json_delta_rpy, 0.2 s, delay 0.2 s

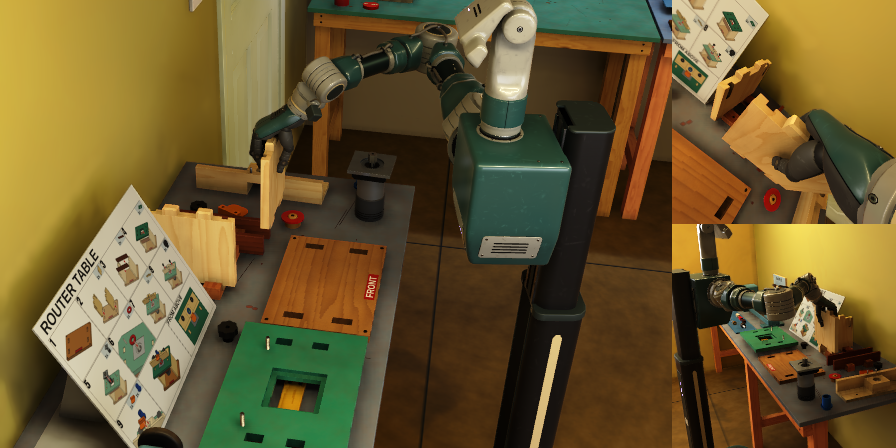R 455 -287 223, 0 0 -100, 100 -2 0, 12, tips 17 32 124, 21 60 125, 4 59 125, -13 57 122, -27 55 109. Base. Camera 388 1389 1172, -4 -84 -55, -100 2 3

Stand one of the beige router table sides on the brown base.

{"arm": {"position": {"x": -22.8, "y": 0.8, "z": -4.4}, "rotation": {"roll": 0.2, "pitch": -0.1, "yaw": 13.3}, "grip": 0.00, "thumb": {"thumb_x": -1.3, "thumb_y": 0.7, "thumb_z": -0.9}}}
